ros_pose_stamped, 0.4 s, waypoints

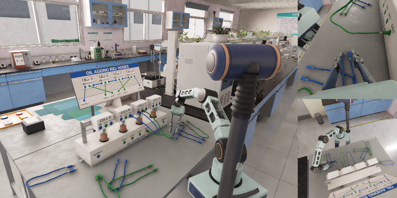R 533 -44 60, -48 53 -70, 74 68 1, 30. Base. Camera -441 663 727, 83 -43 -34, -45 -89 2
pose: {position: {x: 0.5326, y: -0.0436, z: 0.0595}, orientation: {x: -0.370, y: -0.846, z: -0.157, w: 0.351}}
gripper: {position: 0.0297}
base: {forward: 0.0000, left: 0.0000, turn_left: 0.000}

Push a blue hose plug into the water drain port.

pose: {position: {x: 0.5338, y: -0.0345, z: 0.0207}, orientation: {x: -0.379, y: -0.844, z: -0.158, w: 0.346}}
base: {forward: -0.0002, left: 0.0001, turn_left: 0.000}
